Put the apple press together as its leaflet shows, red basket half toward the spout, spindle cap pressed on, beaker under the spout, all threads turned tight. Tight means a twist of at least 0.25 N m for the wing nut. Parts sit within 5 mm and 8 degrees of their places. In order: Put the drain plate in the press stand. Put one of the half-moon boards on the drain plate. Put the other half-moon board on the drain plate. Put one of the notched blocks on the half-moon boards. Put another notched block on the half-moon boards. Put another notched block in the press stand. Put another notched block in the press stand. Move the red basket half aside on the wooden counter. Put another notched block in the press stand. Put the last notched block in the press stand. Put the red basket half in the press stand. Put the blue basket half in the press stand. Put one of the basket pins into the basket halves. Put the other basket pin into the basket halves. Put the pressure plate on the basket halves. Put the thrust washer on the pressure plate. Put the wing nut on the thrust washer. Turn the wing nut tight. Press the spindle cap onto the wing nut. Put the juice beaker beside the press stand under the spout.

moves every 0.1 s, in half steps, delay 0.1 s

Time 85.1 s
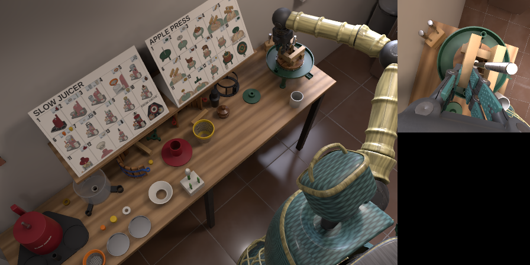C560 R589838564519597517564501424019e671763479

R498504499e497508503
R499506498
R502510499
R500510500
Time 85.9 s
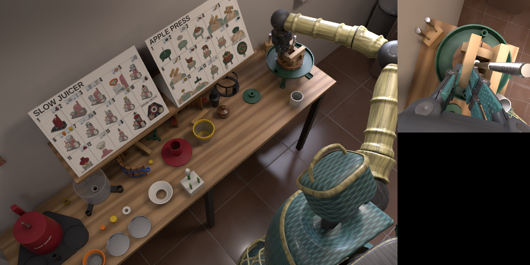C560 R589840564519597516565500424019e670764480

hold
hold
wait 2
R499498498500500500510
R498498499500500500507
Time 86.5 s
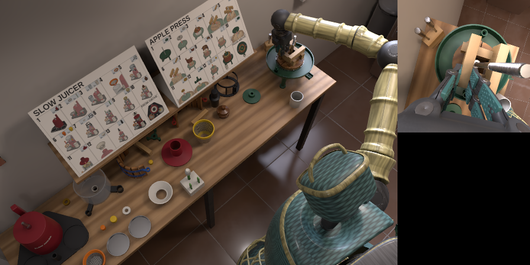C560 R589840564519597516565500424028e670764480

hold
hold
hold
R489490491
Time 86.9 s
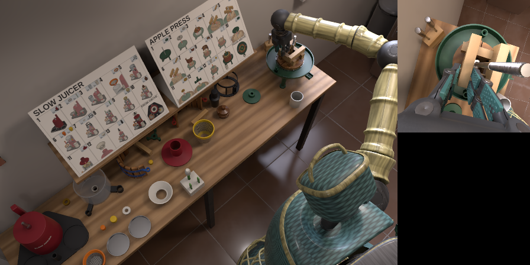C560 R589840564519597516564500424026e670764480

R475478478
R464470468
R461468463499498498500e487484497
R469474446503486497500
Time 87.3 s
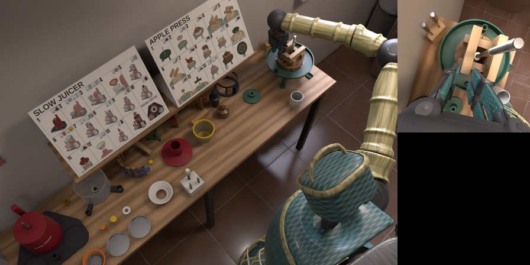C560 R582835558520597516565500424026e668760479

R479482425507470494500
R487486406510458491500
R485488400512454491526e546488477
R477494407512452491500
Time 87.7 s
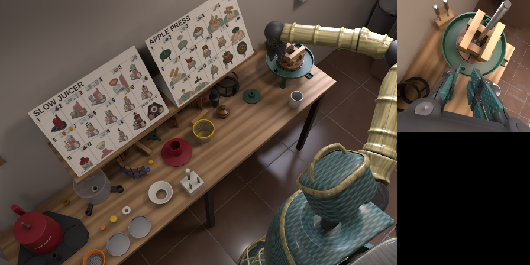C560 R578832539519594529584500445026e676756474

R469500417514452492500
R452506430517454493500
R434508441517454493500e482490503
R417516454517454495500e464494512
